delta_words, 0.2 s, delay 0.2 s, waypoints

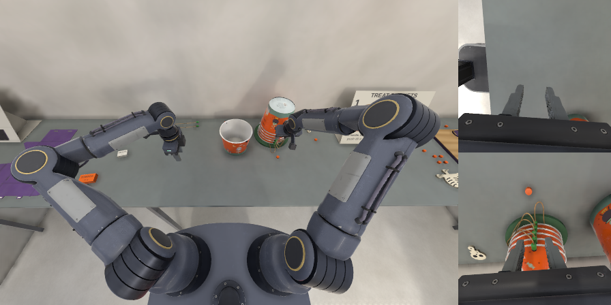R 271 640 554, -1 91 40, -100 0 -3, 34. L -218 584 405, 0 100 0, 0 0 100, 36. Base. Head 0 54. Camera 776, 0 81 58, 100 0 0

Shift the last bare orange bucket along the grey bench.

R left 17 up 19 near 50 tipnear 2 ccw 6 tipright 3 close 1 L right 0 tipright 1 B500499500 E500500
